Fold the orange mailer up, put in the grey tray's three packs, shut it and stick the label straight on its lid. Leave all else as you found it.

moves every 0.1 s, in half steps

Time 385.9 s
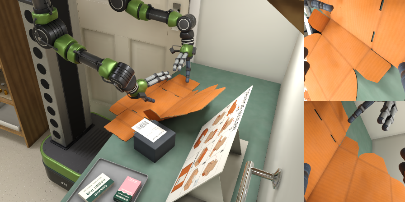C538 R515698522577534555541409500126t500425646i512574647m488574647e407641533 L542700553480559422540578548126t500575645i512426647m488426647e469641626

R595534529533480517500 L566496485467496532500
R568530520524486513500 L567500487465498533500
R538526513513492509500 L563500487469498531500
R510524506 L545498491478498522500
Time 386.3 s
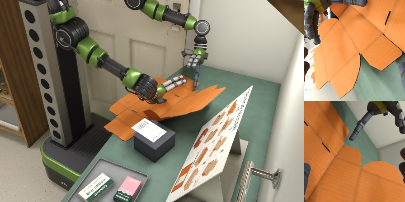C538 R529704526568531567549413490126t500425646i512574647m488574647e428635522 L554699550471536411522593531126t500575645i512426647m488426647e488635621

R499520503
R496520502
R496524502t500496498 L498498501
hold
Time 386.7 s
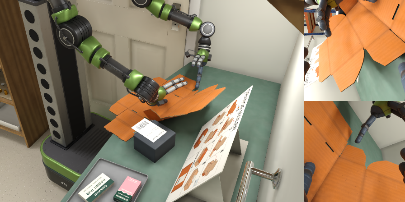C538 R528706526567531567551414490124t500433648i512574647m488574647e432633521 L556699550470530409518595526126t500575645i512426647m488426647e494632620

R503518501t500490496
Rt500486495
Rt500483494
Rt500481492
